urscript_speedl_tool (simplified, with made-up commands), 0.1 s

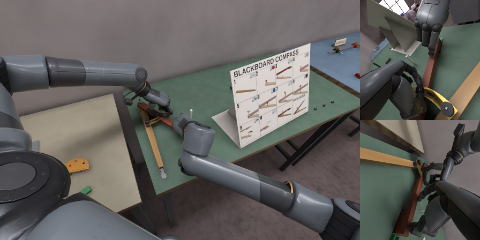R 32 521 401, 34 84 42, -70 -8 71, 35, tips 17 11 123, 27 82 125, 6 44 75, -13 40 67. L -80 537 499, -1 100 1, -100 0 -7, 6, tips 17 -29 107, 25 -58 109, 6 -45 63, -14 -43 56. Base. Head 25 49. Camera 570, 0 75 66, 100 0 0

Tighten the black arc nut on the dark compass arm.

right: speedl(in_tool([0.000, 0.000, 0.000, 0.00, 0.00, 0.00]), a=5)
right: rq_move(161)
right: set_thumb([0.000, 0.000, 0.000])
right: set_index([0.000, 0.000, 0.000])
right: set_middle([0.000, 0.000, 0.000])
right: set_ring([0.000, 0.000, 0.000])
left: speedl(in_tool([0.009, -0.008, -0.001, -0.02, -0.02, 1.88]), a=5)
left: rq_move(255)
left: set_thumb([0.000, 0.000, 0.000])
left: set_index([0.000, 0.000, 0.000])
left: set_middle([0.000, 0.000, 0.000])
left: set_ring([0.000, 0.000, 0.000])
set_base([0.000, 0.000, 0.00])
set_head([0.00, 0.00])
